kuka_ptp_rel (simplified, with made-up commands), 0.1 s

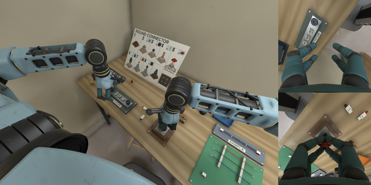R joints 89 15 -95 109 88 -86 61, 353 25 898, 0 -1 -100, 84 54 0, 1, tips 19 -8 130, 19 9 131, -19 9 130, -19 -10 131. L joints -21 97 24 133 97 -88 62, 347 313 950, 0 0 -100, -96 -29 0, 40, tips 18 28 131, 19 -28 131, -19 -28 131, -19 28 131. Torso joints 660. Base. Camera 122 37 1355, 57 29 -77, 45 -89 0

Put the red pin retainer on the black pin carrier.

R: PTP_REL {A1 -0.11, A2 -0.03, A3 -0.10, A4 -0.07, A5 -0.14, A6 0.09, A7 -0.03}
R: GRIP(0.0)
L: GRIP(39.2)
